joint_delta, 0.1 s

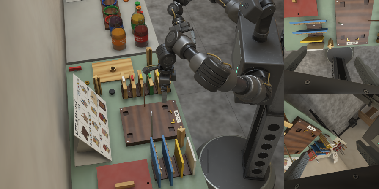R joints 84 61 -74 119 -61 44 86, 391 -204 1082, -31 75 -59, -90 -2 44, 110. L joints 142 32 -119 110 -77 40 161, 465 260 1197, 0 0 -100, 0 -100 0, 110. Torso joints 745. Base. Camera 398 1385 2382, 10 -67 -73, -99 -12 -3

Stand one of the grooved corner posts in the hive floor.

R600447406497480473442500 L499501500501501499501500 T501
